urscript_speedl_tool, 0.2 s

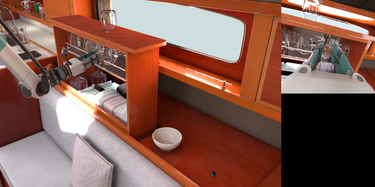R -221 437 1262, 74 -20 64, 65 0 -76, 29. Camera 867, 0 46 89, 100 0 0

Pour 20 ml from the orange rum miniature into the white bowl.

speedl(in_tool([0.018, 0.032, -0.043, 0.00, -0.67, -0.01]), a=5)
rq_move(216)
